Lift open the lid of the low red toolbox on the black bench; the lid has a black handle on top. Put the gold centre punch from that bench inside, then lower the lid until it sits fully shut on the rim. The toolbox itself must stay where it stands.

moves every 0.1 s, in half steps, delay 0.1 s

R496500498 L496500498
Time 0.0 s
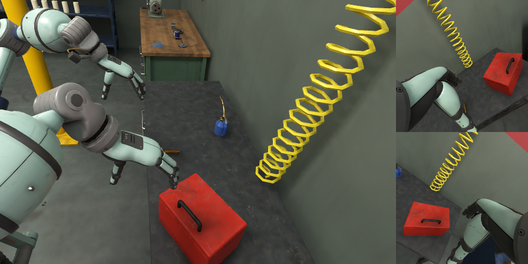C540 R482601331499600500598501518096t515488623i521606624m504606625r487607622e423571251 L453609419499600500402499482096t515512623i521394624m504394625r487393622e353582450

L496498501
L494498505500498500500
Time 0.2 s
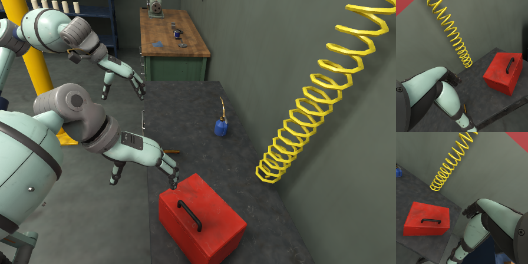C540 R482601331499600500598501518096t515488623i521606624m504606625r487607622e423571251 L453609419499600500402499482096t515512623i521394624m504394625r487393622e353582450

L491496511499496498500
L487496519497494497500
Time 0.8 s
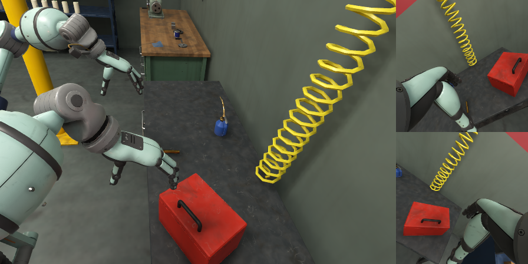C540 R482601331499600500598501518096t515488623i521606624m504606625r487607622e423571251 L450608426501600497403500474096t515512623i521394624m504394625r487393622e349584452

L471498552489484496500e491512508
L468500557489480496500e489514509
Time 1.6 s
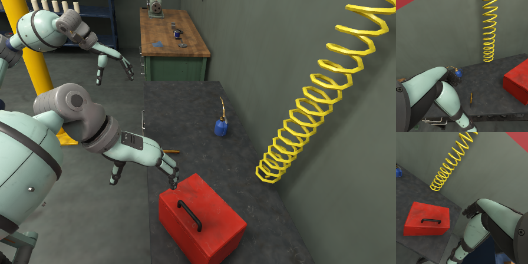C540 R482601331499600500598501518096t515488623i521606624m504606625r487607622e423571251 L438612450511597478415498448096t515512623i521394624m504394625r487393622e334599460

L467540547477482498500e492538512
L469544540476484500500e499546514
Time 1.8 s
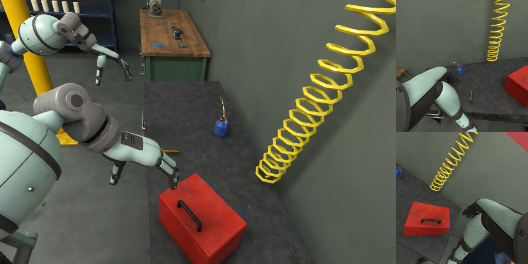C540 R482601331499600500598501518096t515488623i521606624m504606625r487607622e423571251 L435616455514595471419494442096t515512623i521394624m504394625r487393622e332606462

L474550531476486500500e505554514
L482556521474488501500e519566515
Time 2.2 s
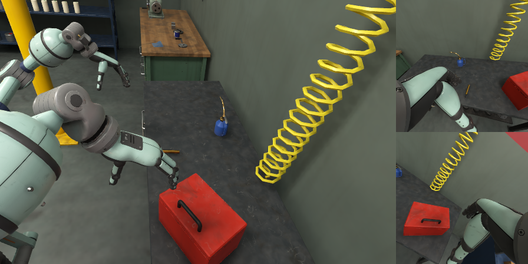C540 R482601331499600500598501518096t515488623i521606624m504606625r487607622e423571251 L433626461517588455425482437096t515512623i521394624m504394625r487393622e334625467

L512510477482500492500
L509522476485500492500e484470500
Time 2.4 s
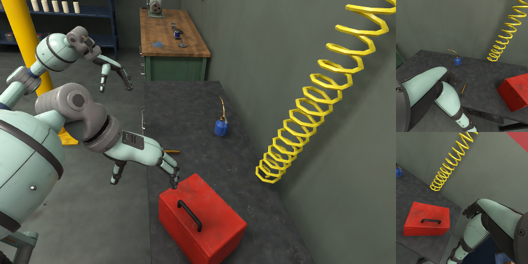C540 R483601331499600500598501518096t515488623i521606624m504606625r487607622e423571251 L436626460520583449424480438096t515512623i521394624m504394625r487393622e337632468

L513550481482500497500e514520501
L524582476484504509500e556560504
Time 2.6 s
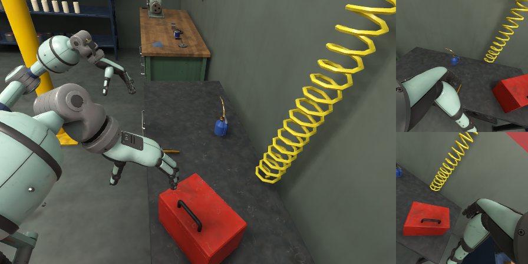C540 R482601331499600500598501518096t515488623i521606624m504606625r487607622e423571251 L439629457521580444424478440096t515512623i521394624m504394625r487393622e337631468

L538600459488508516500e581562501
L555578441495512512500e606570497
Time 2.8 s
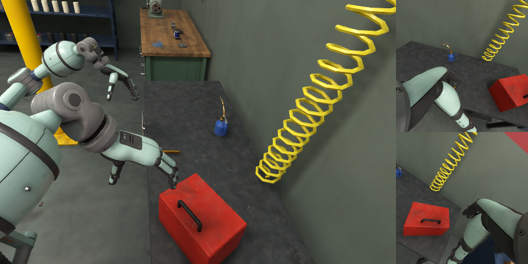C540 R482600331499600500598501518096t515488623i521606624m504606625r487607622e423570251 L443637454517577438424471442096t515512623i521394624m504394625r487393622e339633468

L570534431498512504500e632568491
L574516427501512502500e640550481
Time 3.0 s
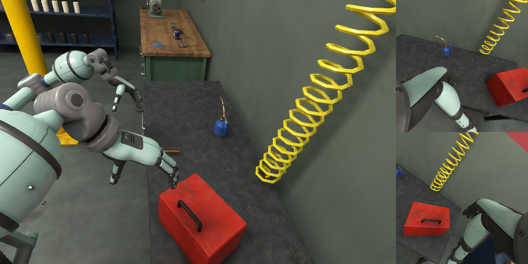C540 R482601331499600500598501518096t515488623i521606624m504606625r487607622e423571251 L449645448512576436423467446096t515512623i521394624m504394625r487393622e346638468

L578512422506512500500e634532474
L577506417508512501500e633514467
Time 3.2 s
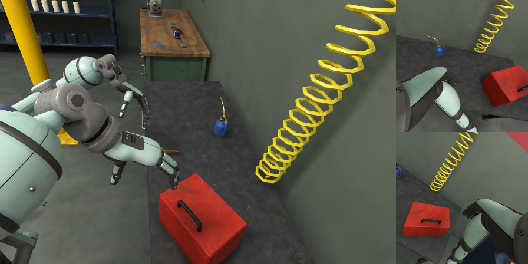C540 R482601331499600500598501518096t515488623i521606624m504606625r487607622e423571251 L458646440508577436421466450096t515512623i521394624m504394625r487393622e357643467

L577498412511510501500e627498460
L574496406511508501500e622488454
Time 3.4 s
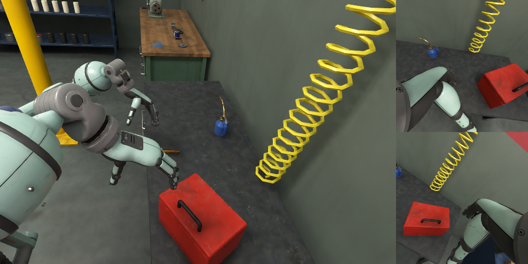C540 R482601331499600500598501518096t515488623i521606624m504606625r487607622e423571251 L466647431504579439419467452096t515512623i521394624m504394625r487393622e369644464

L571490401514508501500e618478447
L565488398516506500500e607474444
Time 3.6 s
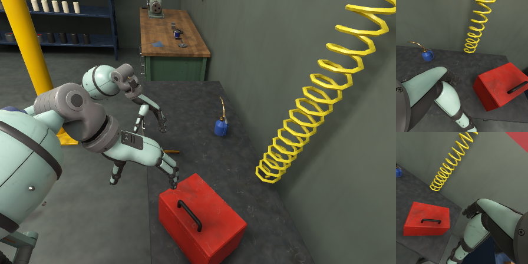C540 R482601331499600500598501518096t515488623i521606624m504606625r487607622e423571251 L475647421501582443417469453096t515512623i521394624m504394625r487393622e380642461

L556486400517504498500e599464440
L550484406517502498500e589462438
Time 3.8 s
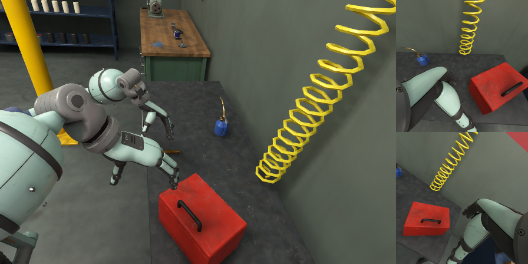C540 R482601331499600500598501518096t515488623i521606624m504606625r487607622e423571251 L482646410500586448416472453096t515512623i521394624m504394625r487393622e390639456

L542482411519502497500e581460435
L535480416519502494500e570458437
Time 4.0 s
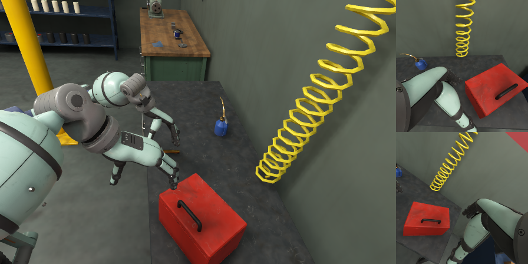C540 R482601331499600500598501518096t515488623i521606624m504606625r487607622e423571251 L487645400500589454416475452096t515512623i521394624m504394625r487393622e398634450

L531478423520502493500e561458436
L526478429520500493500e555462436
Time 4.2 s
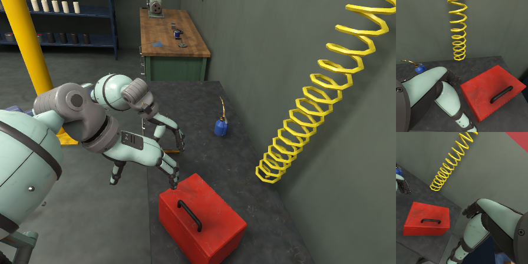C540 R482601331499600500598501518096t515488623i521606624m504606625r487607622e423571251 L492643392501592461415481451096t515512623i521394624m504394625r487393622e405629445

L521476436519500491500e550464438
L518476445518500493500e541464443
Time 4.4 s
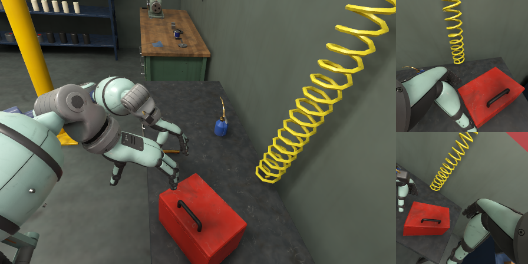C540 R482601331499600500598501518096t515488623i521606624m504606625r487607622e423572251 L495640385504595468414487450096t515512623i521394624m504394625r487393622e410625439

L512482453518498493500e533468447
L510484460515498492500e529474451
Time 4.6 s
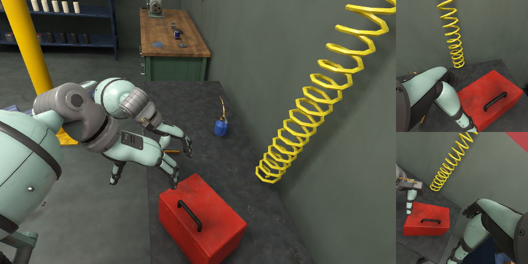C540 R482600331499600500598501518096t515488623i521606624m504606625r487607622e423571251 L497638380506597475414492449096t515512623i521394624m504394625r487393622e413620434

L507484465512500492500e524482458
L505484472510500494500e519488464
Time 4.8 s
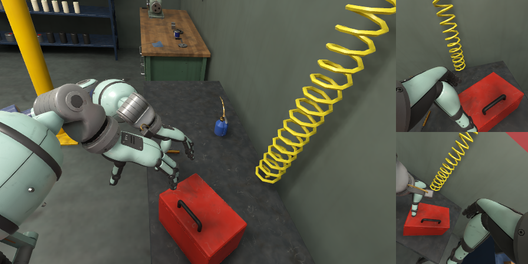C540 R482601331499600500598501518096t515488623i521606624m504606625r487607622e423571251 L499637376509598480414497448096t515512623i521394624m504394625r487393622e415616430

L503488479509500495500e518488466
L501492486506500498500
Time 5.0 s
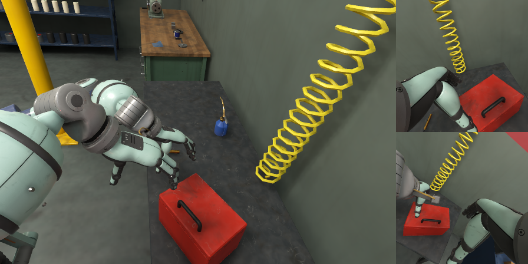C540 R482601331499600500598501518096t515488623i521606624m504606625r487607622e423571251 L500636373511598484414501448096t515512623i521394624m504394625r487393622e416614427

L498494491503500497500
hold
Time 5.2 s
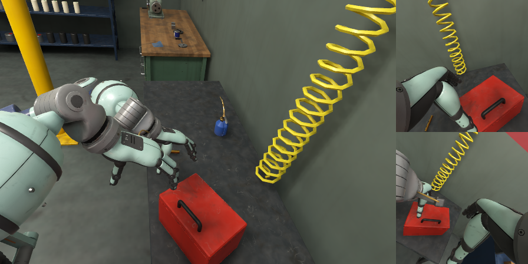C540 R482601331499600500598501518096t515488623i521606624m504606625r487607622e423571251 L500635372512598486414503448096t515512623i521394624m504394625r487393622e417612425

hold
hold
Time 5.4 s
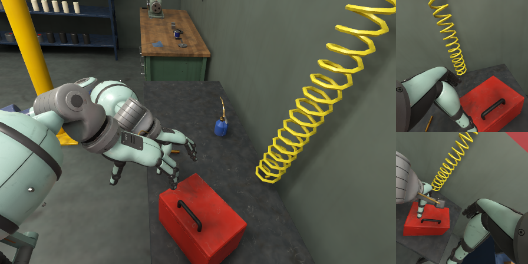C540 R482601331499600500598501518096t515488623i521606624m504606625r487607622e423571251 L500635372513598486414504448096t515512623i521394624m504394625r487393622e417612425

hold
hold
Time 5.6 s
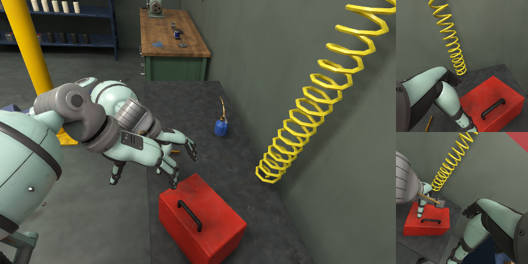C540 R482601331499600500598501518096t515488623i521606624m504606625r487607622e423571251 L500635372513598486414504448096t515512623i521394624m504394625r487393622e417612425

L495498497
L492498497
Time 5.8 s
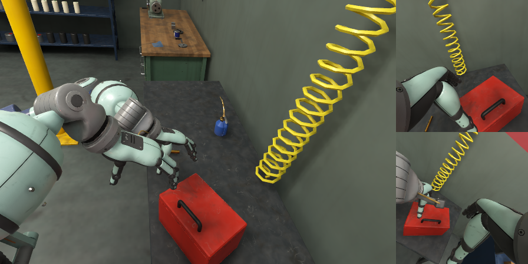C540 R482601331499600500598501518096t515488623i521606624m504606625r487607622e423571251 L500635372513598486414504448096t515512623i521394624m504394625r487393622e417612425

hold
hold
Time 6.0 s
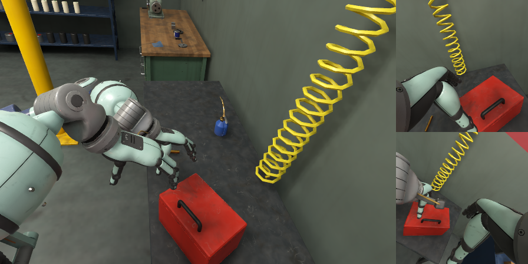C540 R482601331499600500598501518096t515488623i521606624m504606625r487607622e423571251 L500635372513598486414504448096t515512623i521394624m504394625r487393622e417612425

hold
R496498480 L514504483499496498500t500498501i500502501m500502500r500503500
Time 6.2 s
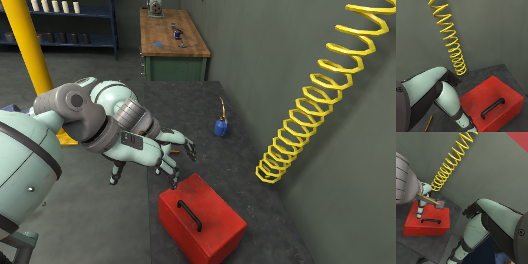C540 R482601331499600500598501518096t515488623i521606624m504606625r487607622e423571251 L499635372513598486414504448096t515512623i521394624m504394625r487393622e417612425

R499498459 L531512465497492497500t500495501i500505501m500506500r500506500
R500498442 L537532454496490498500t500491501i500509501m500509500r500509500
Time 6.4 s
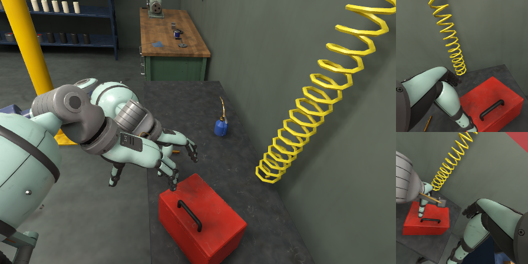C540 R482600329499600500598501518096t515488623i521606624m504606625r487607622e423571250 L502636370513598486415504447096t515511623i521396625m504395625r488395622e418612424

R499500435 L536550456495490497500t500490501i500510500m500511500r500510500
R497500433 L528568468495490497500t500489500i500510500m500511500r500510500
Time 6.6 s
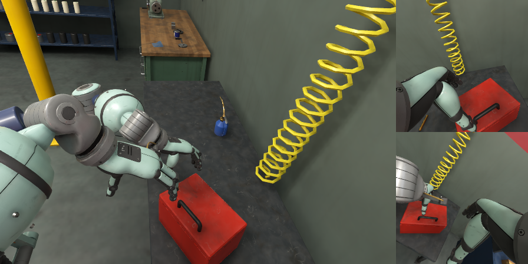C540 R483600322499600501598501518096t515488623i521606624m504606625r487607622e422572245 L506640365514598484418503444088t515505624i521402626m504401625r488401622e421613419

R499498435 L518576481496488495500t500489500i500510500m500511500r500511500e520544472
R497498439 L508574491496490495500t500489500i500510500m500511500r500511500e515544481
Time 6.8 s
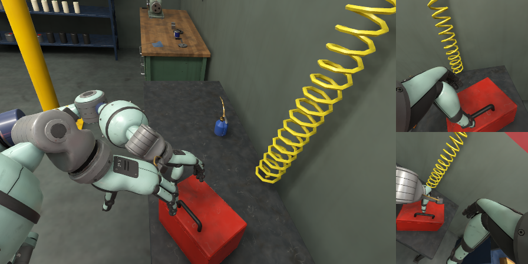C540 R483601315499600501598501518096t515488623i521606624m504606625r487607622e421574239 L510648361516597483420503440075t515498625i521408625m504408625r488407622e423617415

R497498442 L502568493496492495500t500489500i500511500m500511500r500511500e511544488
R498498446 L499560496t500489500i500511500m500511500r500511500e509540489
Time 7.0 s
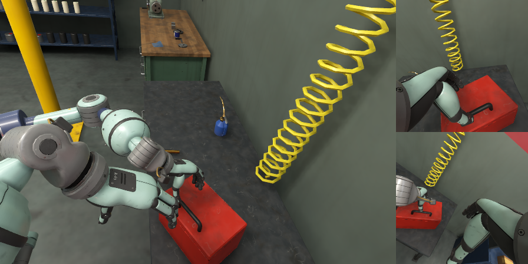C540 R483601308499600501598501518096t515488623i521606624m504606625r487607622e420576233 L511655361518597483422504437061t515491625i521415625m504415625r488415622e425621414

R498498452 L499548496t500490500i500511500m500511500r500511500e508534488
R496498471 L497526497t500491500i500505500m500505500r500505500e508520485
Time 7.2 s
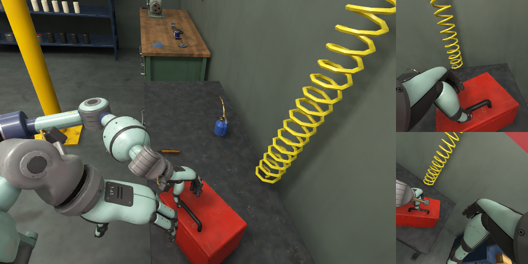C540 R483601303499600501598501518096t515488623i521606624m504606625r487607622e418577229 L511662360519597483423504436048t515485625i521422625m504422625r488422622e425625415

Lt500498500i500505500m500505500r500505500
L496496501t500497500
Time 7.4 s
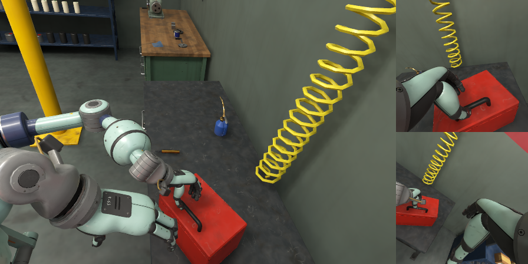C540 R483601300499600501598501518096t515488623i521606624m504606625r487607622e417579226 L511664360519597483423504436039t515480625i521426625m504426625r488425622e425626415

Lt500496499i500504499
Lt501484497i500509498m500505499
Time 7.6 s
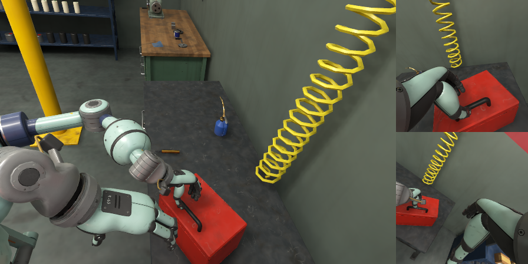C540 R483601301499600500598501518096t515488623i521606624m504606625r487607622e417579226 L511664360519597482423504436036t515479625i521428625m504428625r488428622e425626415

Lt500499500i500501500m500501500
R496498498 Li500497501m500499500
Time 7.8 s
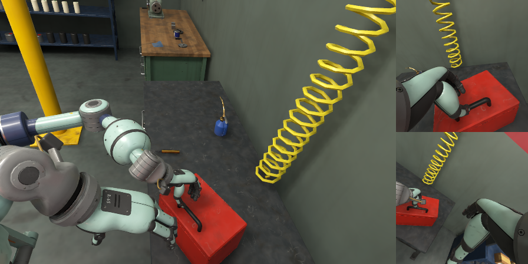C540 R483601301499600500598501518096t515488623i521606624m504606625r487607622e417579227 L511664360519597482423504436024t516471623i521433624m504431625r488428622e425626415

R493498498 Li500495501
hold
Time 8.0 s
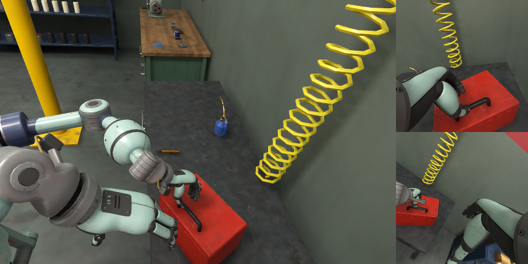C540 R483601300499600500598501518096t515488623i521606624m504606625r487607622e417579227 L511664360519597482423504436031t515475624i521430625m504429625r488428622e425626415

hold
Lt500501500
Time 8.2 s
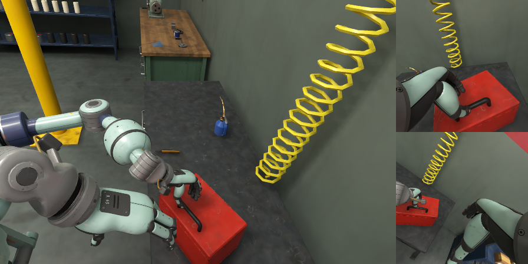C540 R483601300499600500598501518096t515488623i521606624m504606625r487607622e417579226 L511664360519597482423504436033t515477624i521429625m504429625r488428622e425626415

R497498500
L496512498t500498500r500502500
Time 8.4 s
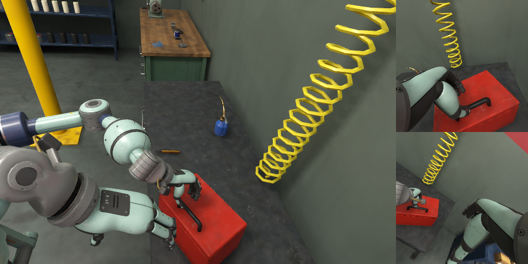C540 R483600300499600500598501518096t515488623i521606624m504606625r487607622e417579226 L511664360519597482423504436034t515477624i521429625m504429625r488428622e425626415

L497534497t500492499i500503500m500502500
L497550497t500499500i500501500m500501500r500501500
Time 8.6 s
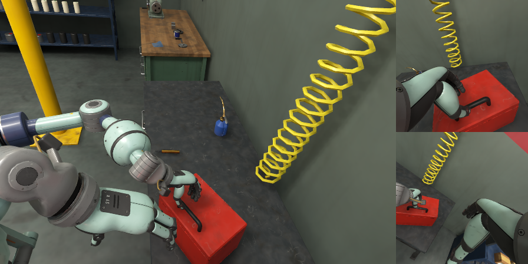C540 R483600300499600500598501518096t515488623i521606624m504606625r487607622e417579226 L511666360519597482423504436033t515476624i521429625m504429625r488429622e425627415

L497550497t500496499i500503500m500502500
L497544497t500503500i500501500
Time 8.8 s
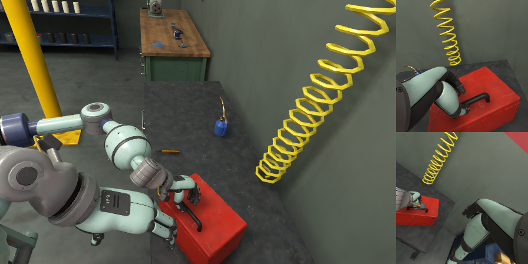C540 R483600300499600500598501518096t515488623i521606624m504606625r487607622e417579226 L511672360519597482423504437028t515473624i521430625m504430625r488430622e425630415

L496536498i500500501
L496524498i500499500
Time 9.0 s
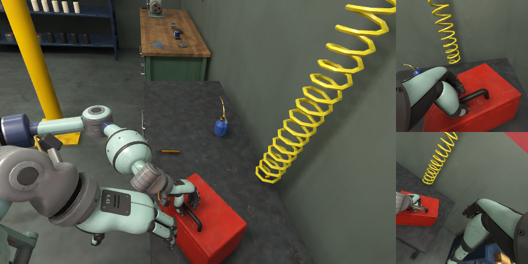C540 R483600300499600500598501518096t515488623i521606624m504606625r487607622e417579226 L511676359519597482423504437028t515474624i521431625m504431625r488430622e425633415

L496510501
hold
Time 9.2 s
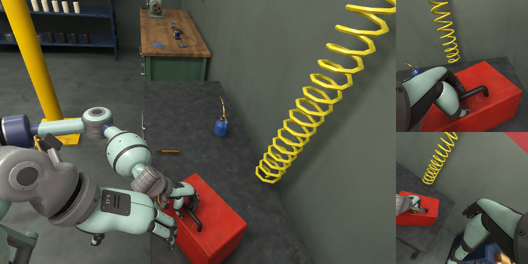C540 R483600300499600500598501518096t515488623i521606624m504606625r487607622e417579226 L511679359519597482423504437030t515475624i521431626m504431625r488430622e425635415

hold
hold
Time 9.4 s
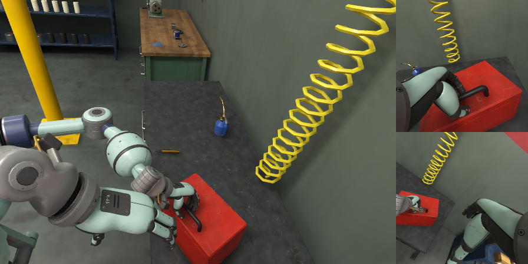C540 R483600300499600500598501518096t515488623i521606624m504606625r487607622e417579226 L511679360519597482423504437030t515475624i521431625m504431625r488430622e425635415

Lt500498500i500503500m500503500r500503500
Lt500496500i500505500m500505500r500505500
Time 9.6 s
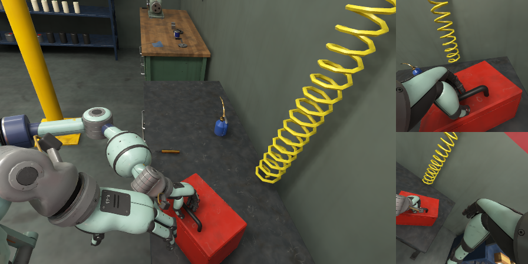C540 R483600300499600500598501518096t515488623i521606624m504606625r487607622e417579226 L511679360519597482423504437030t515475624i521431625m504431625r488430622e425635415

Lr500505500
Lt500497500i500505500m500505500r500505500
